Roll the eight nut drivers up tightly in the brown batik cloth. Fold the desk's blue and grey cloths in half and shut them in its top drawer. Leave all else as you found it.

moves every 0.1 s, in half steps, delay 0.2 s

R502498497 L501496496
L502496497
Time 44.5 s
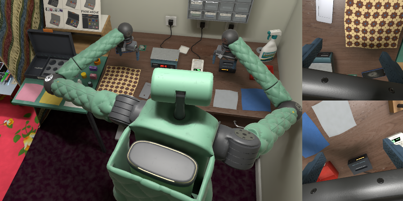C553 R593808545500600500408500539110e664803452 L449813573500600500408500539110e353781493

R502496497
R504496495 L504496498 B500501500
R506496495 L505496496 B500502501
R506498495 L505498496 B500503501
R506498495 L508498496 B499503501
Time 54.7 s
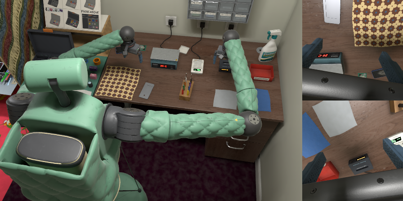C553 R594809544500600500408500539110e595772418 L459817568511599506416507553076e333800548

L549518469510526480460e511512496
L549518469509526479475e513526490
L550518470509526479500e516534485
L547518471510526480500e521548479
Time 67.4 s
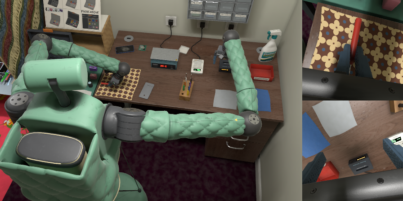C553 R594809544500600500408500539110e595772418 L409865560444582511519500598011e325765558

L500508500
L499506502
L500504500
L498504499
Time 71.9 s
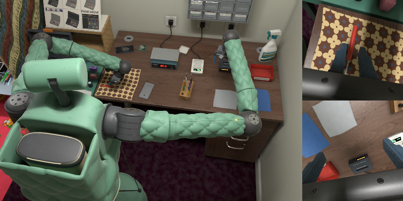C553 R594809544500600500408500539110e595772418 L412860560445583510518500598023e326763558

L540460490496500485500e515488504
L542464491496500485500
L547470491498500483500
L556478490497500478500
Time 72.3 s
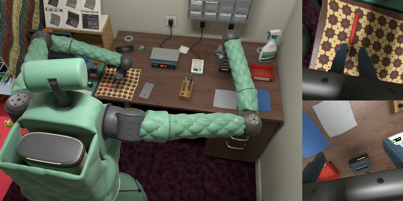C553 R594809544500600500408500539110e595772418 L422851558455589508518500598023e327760559

L561484489495500471500
L567490488494500468500
L570492488495500466500e512528497
L571492489494500465500e512526497
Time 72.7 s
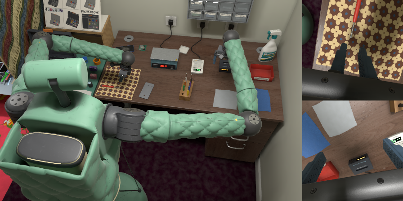C553 R594809544500600500408500539110e595772418 L435848556474596505518500598023e327763558

L571494489493500467500
L570496488494500468500
L572494487495500466500
L572494487494500465500
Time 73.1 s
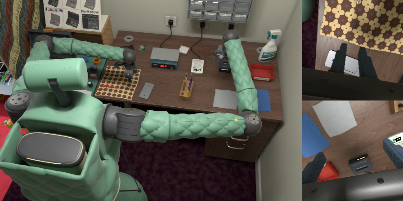C553 R594809544500600500408500539110e595772418 L452847554498600500518500598023e328769558

L570494488495500466500
L571494489495500466500e517544491
L572494487494500465500e520544490
L572494487494500465500
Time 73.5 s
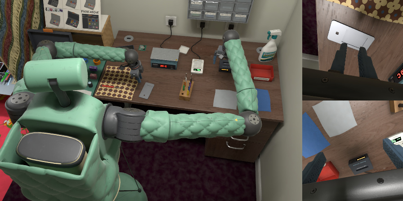C553 R594809544500600500408500539110e595772418 L468846552523597496518500598023e330778556

L571494489494500468500
L571494489494500468500
L572494487494500465500
L570494488494500465500
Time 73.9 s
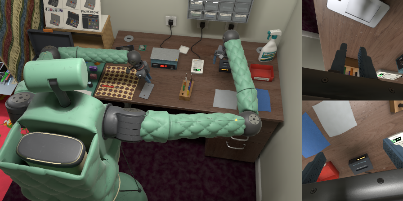C553 R594809544500600500408500539110e595772418 L487845549549587490519500598023e333788553

L570494488495500466500e530552480
L570494488495500466500
L570494488495500466500
L568496486494500465500
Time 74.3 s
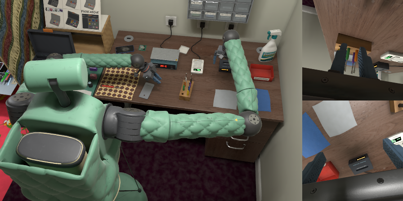C553 R594809544500600500408500539110e595772418 L501844547567574487519500598023e338799549

L564498488494500468500
L553506490497500480500
L544510488
L536514492e548508493
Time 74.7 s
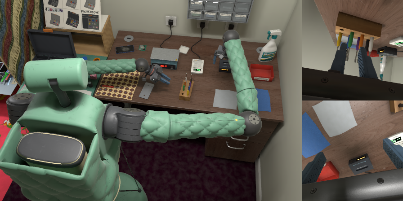C553 R594809544500600500408500539110e595772418 L515845545580558484519500598023e345811543

L532516491e545508494
L529518492e543510493
L530518490e543512490
L528516493e543510490
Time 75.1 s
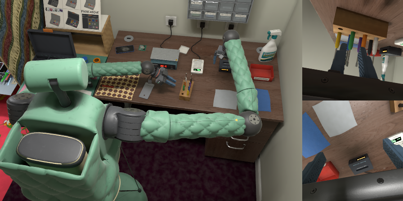C553 R594809544500600500408500539110e595772418 L523849543580557485519500598023e353813542

L526514492e541510489
L522512494e536508489
L520508493
L518504493
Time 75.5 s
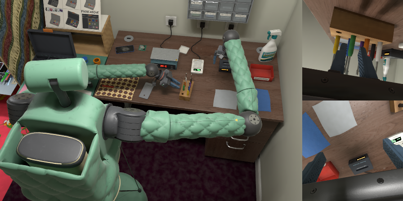C553 R594809544500600500408500539110e595772418 L530853542580557485519499598023e359814540

L514504495
L514504495
L514502495
L515502494
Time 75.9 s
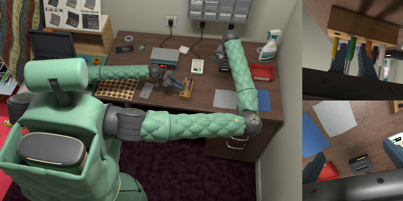C553 R594809544500600500408500539110e595772418 L534855542580557485519500598023e363815539

L514504495
hold
hold
hold
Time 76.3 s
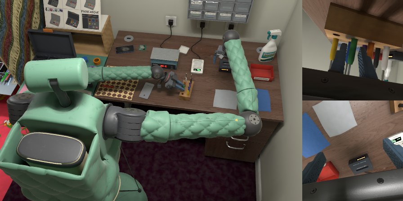C553 R594809544500600500408500539110e595772418 L537856541580558485519500598023e366816538

hold
L500496497500500500477
hold
hold
hold
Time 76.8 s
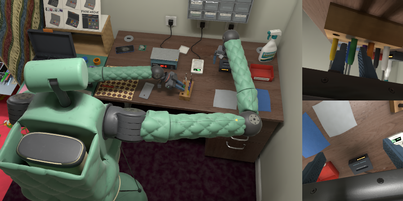C553 R594809544500600500408500539110e595772418 L537856541580558485519500598015e366815538

hold
hold
L497484498
L497472498
L498468499
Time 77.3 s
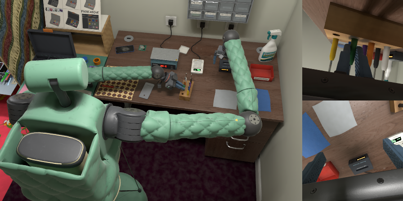C553 R594809544500600500408500539110e595772418 L537855541580558485519500598011e366815538

L498470499
L498470499
L496468499
L494468498e507486508
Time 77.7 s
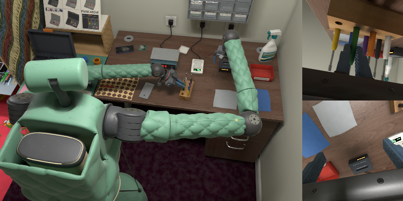C553 R594809544500600500408500539110e595772418 L537849541580558485519500598011e366813540

L490470500e504486508
L482470501e495490506
L473472502e488492506
L465474503e480492507
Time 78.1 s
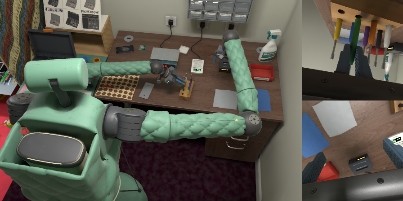C553 R594809544500600500408500539110e595772418 L534843541580558485519500598011e364810542

L458478506e474492508
L448488508501500508500
L441494508504500518500
L434498510505500524500
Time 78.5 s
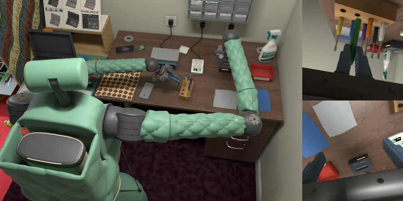C553 R594809544500600500408500539110e595772418 L526840543579559485519500598011e356807545

L433502509505500524500
L429504511505500524500
L428504508502500524500e477462517
L430502510503500522500
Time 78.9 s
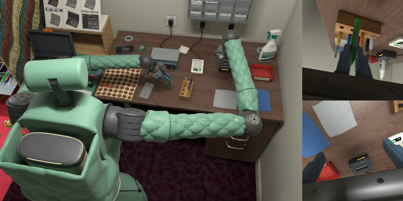C553 R594809544500600500408500539110e595772418 L511841546567573488518499598011e347799549

L432502511505500524500
L430504510505502524500
L432504511505500524500
L429504511505500524500e483464512
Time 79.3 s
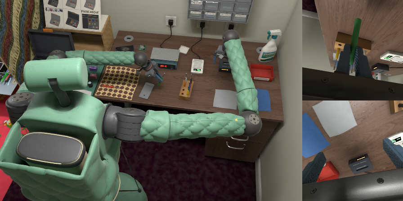C553 R594809544500600500408500539110e595772418 L496842548554584490519500598011e340791552

L430504510505500524500
L429502511503500522500
L429504511503500525500
L429504511503500525500
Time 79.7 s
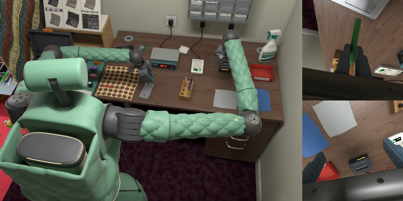C553 R594809544500600500408500539110e595772418 L481843551538592493518500598011e333783555

L430502510505500524500e487470508
L430504510505500524500e487470508
L429504511505500524500e486476505
L429502511503500522500e489474504
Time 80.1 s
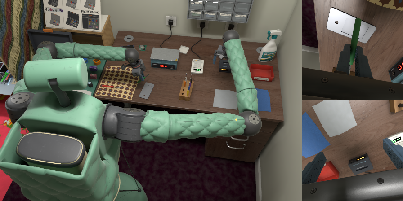C553 R594809544500600500408500539110e595772418 L466845554521598496518500598011e328776556

L430502510503500522500
L429504511505500524500
L430504512505500524500
L430502510505500524500
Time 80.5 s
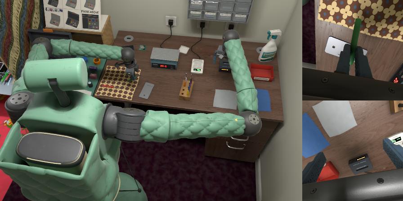C553 R594809544500600500408500539110e595772418 L450846556504600499518500598011e323770557

L430502510505500524500
L432504511505500524500e493482502
L432504511503500522500e498478503
L434504510505500524500
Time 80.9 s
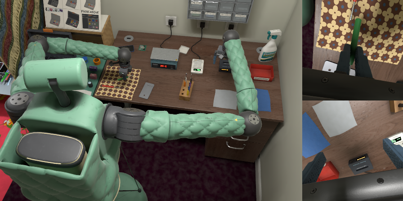C553 R594809544500600500408500539110e595772418 L435848559486599503518500598011e319765557

L438508508505500524500
L447514507504500518500
L457518507502500511500
L464524505501500508500
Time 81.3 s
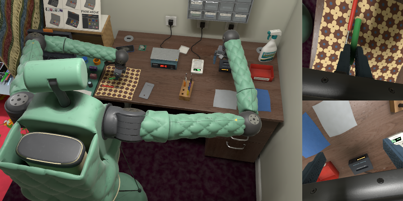C553 R594809544500600500408500539110e595772418 L422850561470595506518500598011e316762557

L469524504503500510500
L472524504503500510500
L470526503501500508500
L470526503501500508500
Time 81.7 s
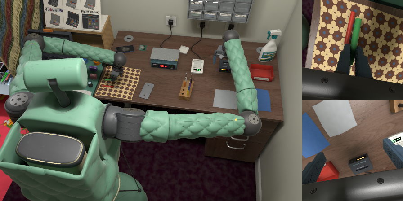C553 R594809544500600500408500539110e595772418 L415856563463593507518500598011e315763556

L473524502502500507500
L483512499502500504500
L493502500
hold
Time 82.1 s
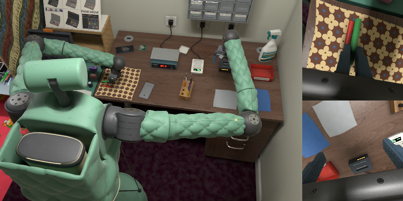C553 R594809544500600500408500539110e595772418 L410861563459591508518500598011e314765556

hold
hold
L498502499
L498506499e516506502
L498508499e518502503
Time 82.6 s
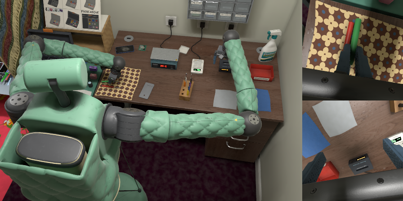C553 R594809544500600500408500539110e595772418 L410861564459591508518500598011e314765556

L499508502e516506502
L499510502
L500508500
L498508499
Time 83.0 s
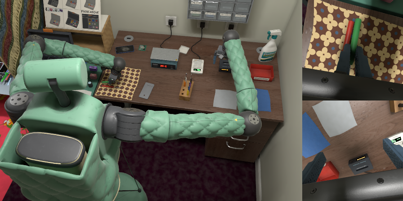C553 R594809544500600500408500539110e595772418 L410864564459591508518500598011e315766556

L498506499
L498506499
L498504499
L498504499
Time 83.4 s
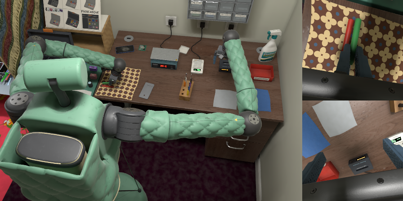C553 R594809544500600500408500539110e595772418 L410866564459591508518500598011e316767556

L498502499
hold
hold
L497498500500500500512
